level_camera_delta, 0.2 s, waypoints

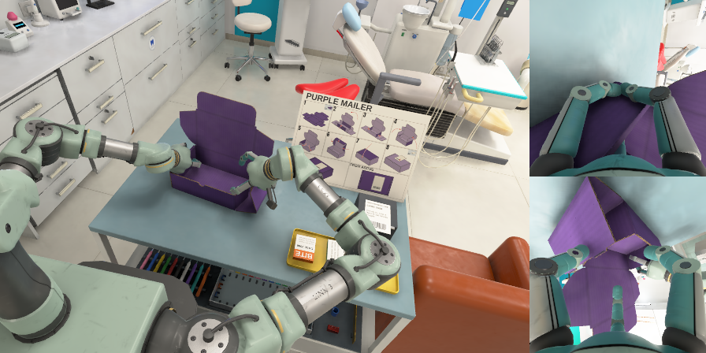R 2 688 701, -45 75 49, -87 -49 -4, 85, tips 0 -53 146, 43 25 147, -43 25 147. L -197 777 874, 21 65 73, -21 -70 68, 5, tips 0 11 144, 6 1 140, -12 -7 143. Base. Camera 809, 6 69 72, 100 -9 0

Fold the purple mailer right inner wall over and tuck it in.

R520489507482505502499t500503501i500500500m500500500 L497524499505499497508t500479487i480508485m527515481
